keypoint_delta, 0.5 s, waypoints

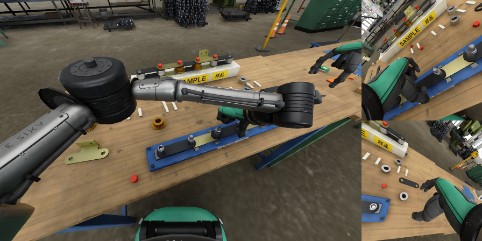R 511 232 394, 0 100 1, -2 -1 100, 73, tips 16 4 124, 24 92 126, 6 93 125, -10 40 66, -21 39 60. L 174 336 255, 2 100 1, 32 1 -95, 29, tips 16 -16 107, 16 -77 107, 6 -43 74, -10 -40 66, -22 -39 60. Base. Head 0 40. Camera 390, 0 77 64, 100 0 0

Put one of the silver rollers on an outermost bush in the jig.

R483562527503500518497501482t500508500i500491500m500489500r500500500l500500500 L415447525499500493503501503t500501500i500500500m500500499r500500500l501500500 B500500500
